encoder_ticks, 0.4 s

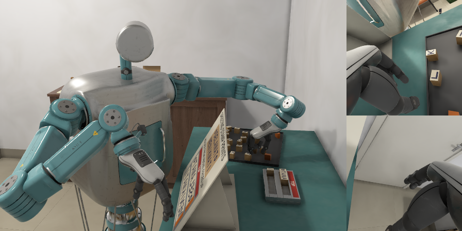R joints 66 51 -35 132 55 -107 55, 468 -239 176, 0 0 -100, 100 0 0, 96, tips 15 -12 123, 21 106 124, 4 106 125. L joints 79 70 -73 91 117 -107 -98, 368 395 68, -16 12 -98, 58 81 0, 17, tips 15 -24 124, 15 -70 125, 7 -43 74. Torso joints 260. Base. Camera 1032 -710 650, -68 66 -32, 71 71 -3
2798,2624,1649,3545,2677,836,2675,96,15,-12,123,21,106,124,4,106,125,2943,2850,1221,3085,3379,835,938,17,15,-24,124,15,-70,125,7,-43,74,260,0,0,2048

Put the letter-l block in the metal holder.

2798,2624,1650,3545,2678,835,2675,96,15,-12,123,21,106,124,4,106,125,2995,2852,1143,3196,3299,733,731,17,15,-24,124,15,-70,125,7,-43,74,260,0,0,2048
